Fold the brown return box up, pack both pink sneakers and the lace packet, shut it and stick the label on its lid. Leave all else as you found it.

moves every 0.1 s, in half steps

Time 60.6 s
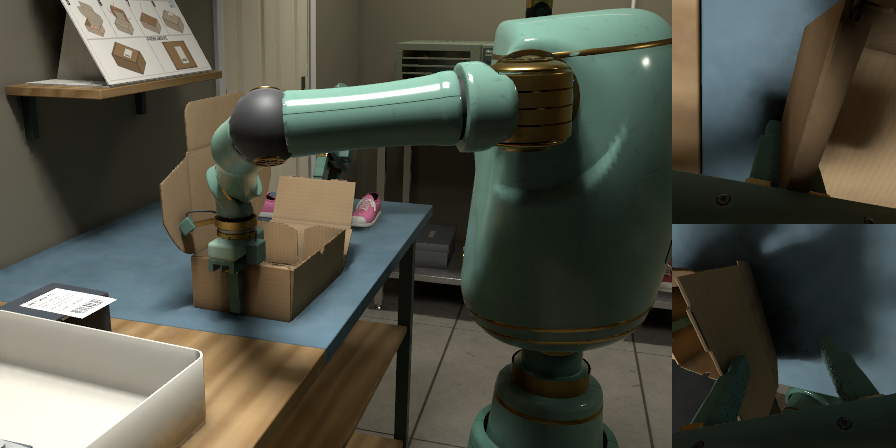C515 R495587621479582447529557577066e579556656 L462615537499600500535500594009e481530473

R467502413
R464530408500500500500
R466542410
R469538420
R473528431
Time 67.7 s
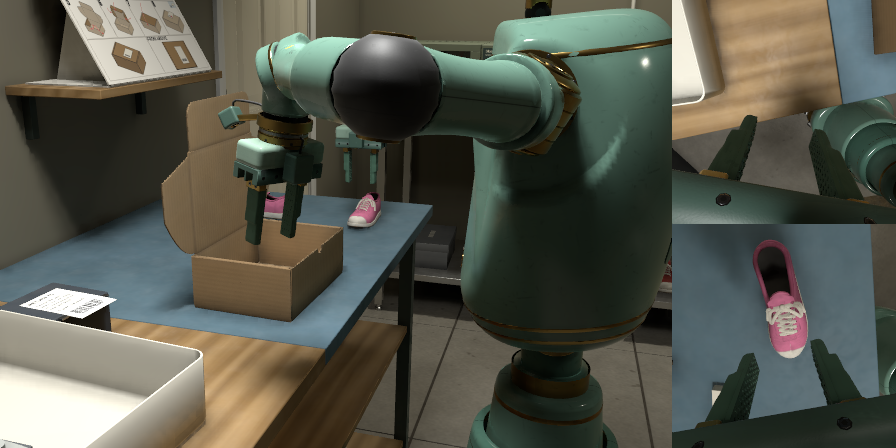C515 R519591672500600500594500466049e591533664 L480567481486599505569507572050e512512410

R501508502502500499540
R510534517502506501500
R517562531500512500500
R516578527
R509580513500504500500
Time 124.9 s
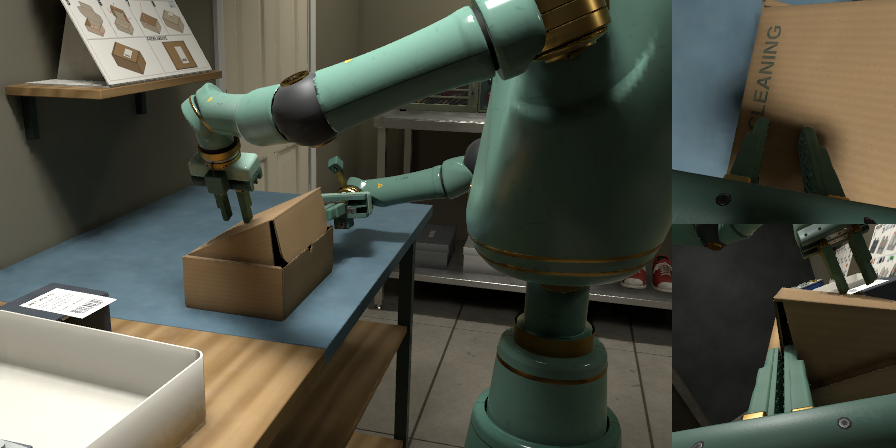C515 R498587584465493407407512534003e580567609 L460584565512591540594502467029e494526483

hold
hold
R499504498502500509500 L504506501501500502500
R501510498503500511500 L506508500502500507500
R501514496503500511500 L506510500504498507500
R501512496504500509500 L504510499504498507500
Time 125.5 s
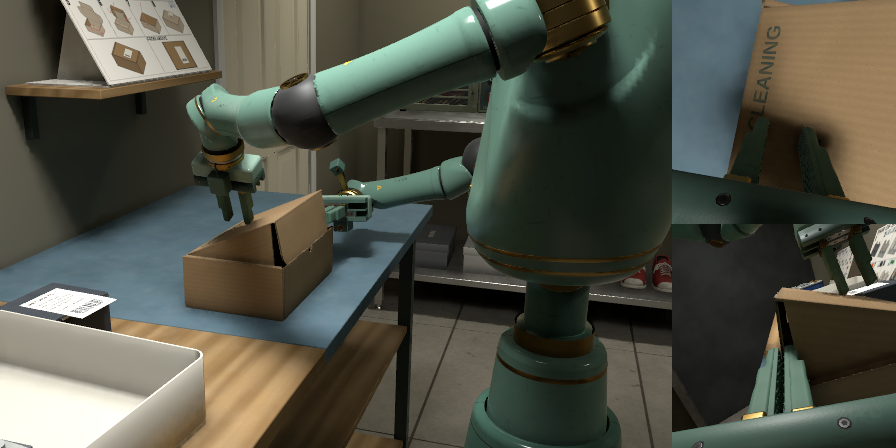C515 R498589584465493407406507534004e579567608 L460584565508591541594506467029e494527481

R499508496502500507500 L504508501503500505500
R499502498
hold
hold
R506500500498500499510
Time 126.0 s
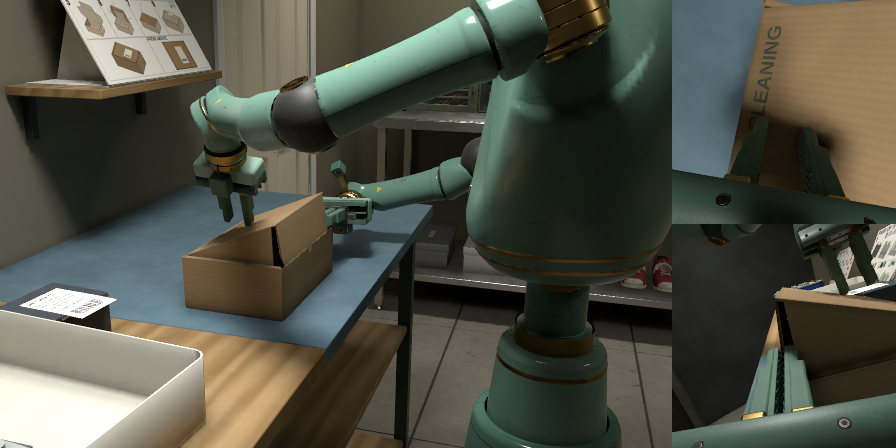C515 R498590584465493406406506534006e578567608 L460585565506591542594509467029e494528479

R512500503497500495509
R516500519
R520502541 L502506499
R525504562 L502512499499500496500
R527500571 L505518497498500493500
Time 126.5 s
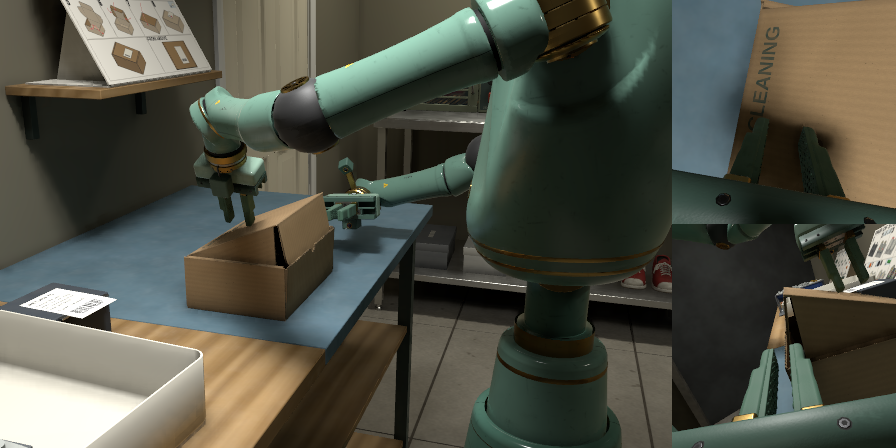C515 R503589594465493407406508534013e581566613 L461585565508590542594507467029e494528480

R522478564 L507526496497500495500
R516456548 L507534496
R510464525499500498500 L505540495
L502532499
L501532498
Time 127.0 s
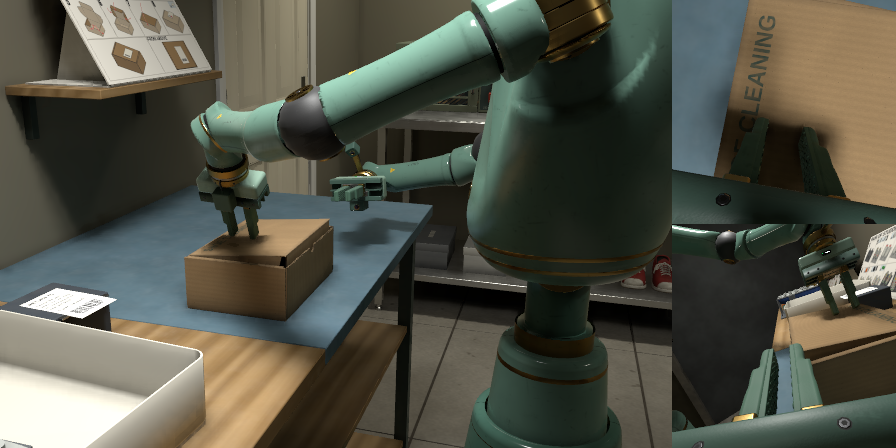C515 R506582602465493407407509535013e586564619 L462592564510591541594505467030e496531481

L498528499
L498518499
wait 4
R499502502
hold
hold
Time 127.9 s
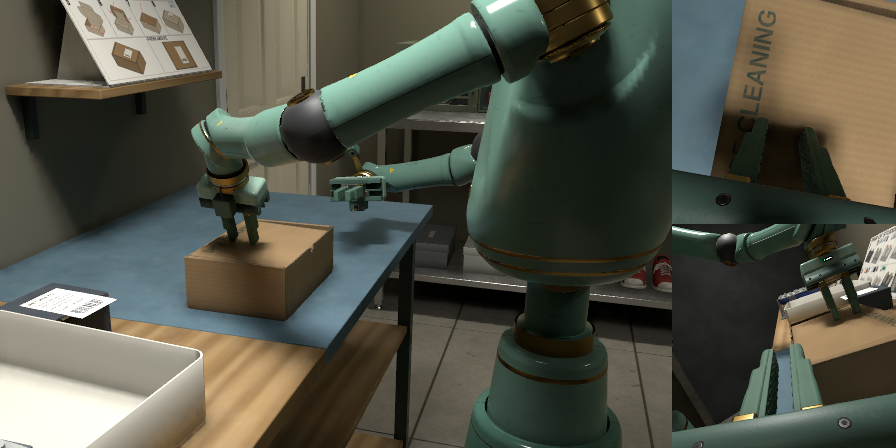C515 R506582602465492407407509534013e585564619 L462594564510591541594505467030e497532482

R498504501
hold
hold
R471504492526498495487 L493462488498498506516
R441504487551494487500 L483422471498496514500
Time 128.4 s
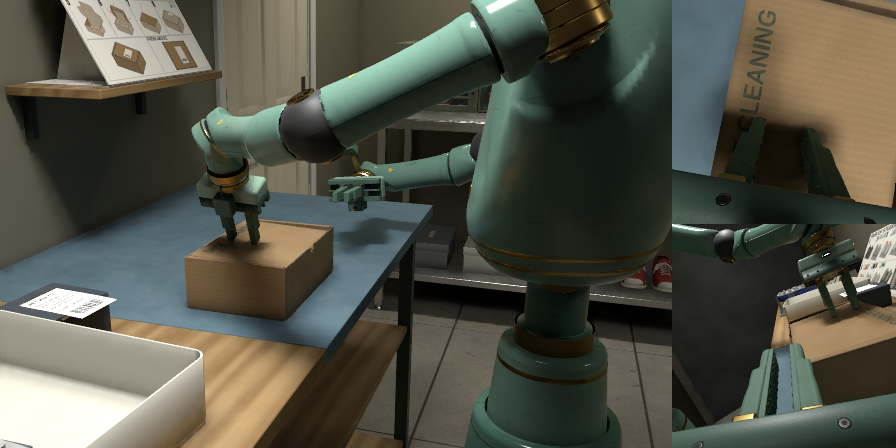C515 R504583602465499406406508534002e584564620 L462591563508591540594506467046e496531480

R429500486562494483500 L463426436499492529500
R431502488563494481500e447474513 L449462404499488541500e489474385
R432502490563494481500 L443486388499486549500
R432502492563494481500 L441498385499486551500
R431502496563494481500 L440514389498486553500
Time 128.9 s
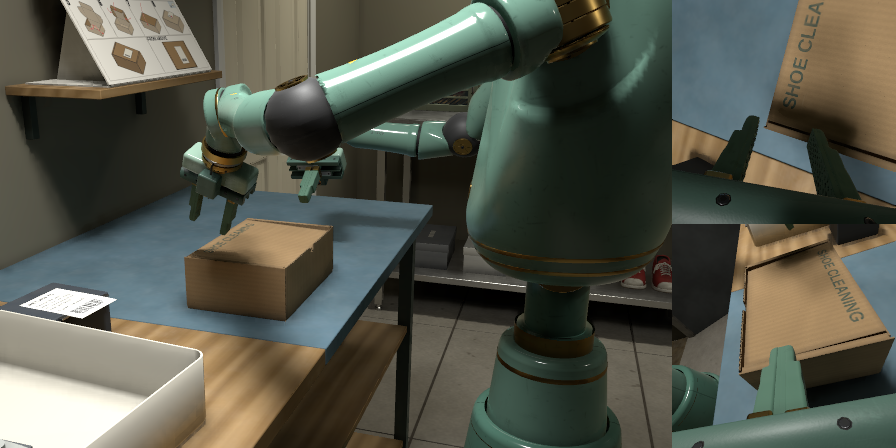C515 R485583598476554420405505532000e569556623 L449580540470588538589540477046e495526452

R433500497562494483500 L439522393498484555500
R432498499564494484500 L442526398497484557500
R438496500560494485500 L445526403497484559500
R460496502540498490500 L448522406497484559500
L449516410499484560500
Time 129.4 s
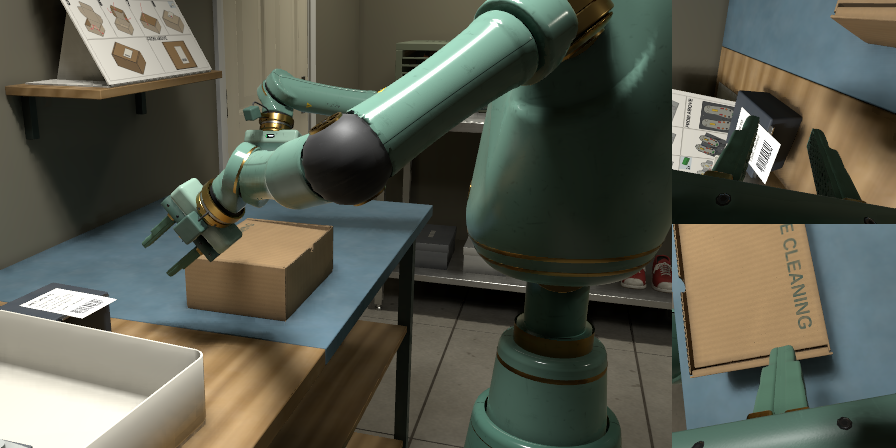C515 R469582598489589455405503530000e547541619 L434586513427562529560579486046e506534434

L453512411499484560500
R502502501 L459508419498484555500
L475506446499490537500
hold
hold
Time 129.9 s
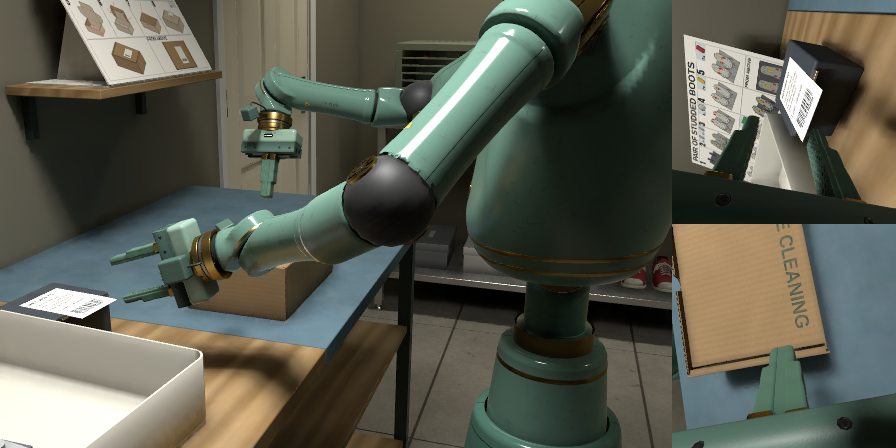C515 R469582598489589456405503530000e547541619 L426588497407531521529595488046e516543431

hold
L500502500500498500500
hold
R501502498
R502502499
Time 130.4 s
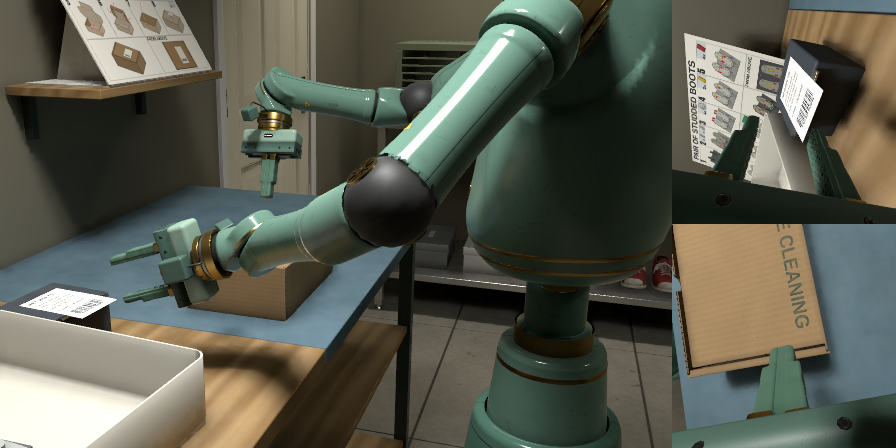C515 R469582598489589456405503530000e547541619 L425588497407531520529595489046e516543431

hold
hold
hold
L479528501e489502520
L460550504
L452544508
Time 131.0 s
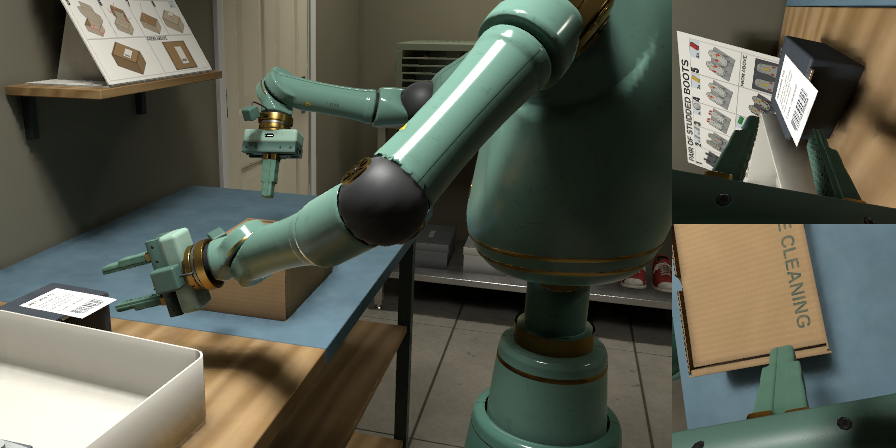C515 R470582598489589456405503530000e548541619 L421593497407530520529595489046e514544436

L461528508
L476512506
hold
hold
hold
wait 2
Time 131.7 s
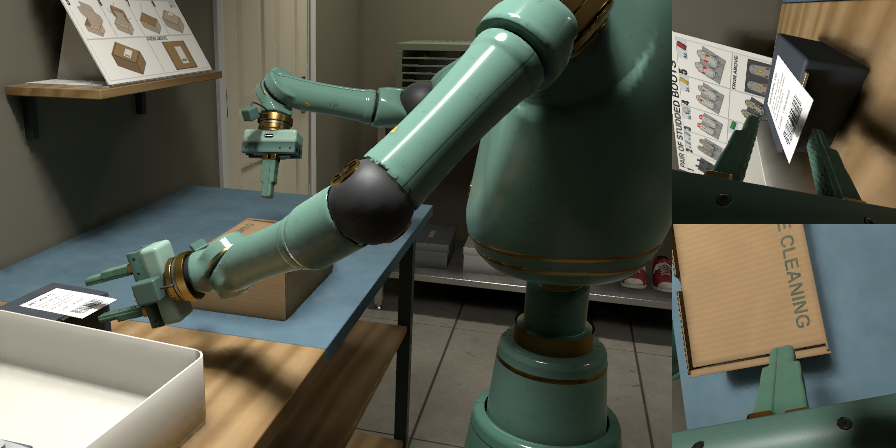C515 R470582598489589456405503530000e547541619 L416596498407531520529595489046e512546441

L500502500
L498504499
hold
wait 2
L502502501500498500460
L502502501500498500460
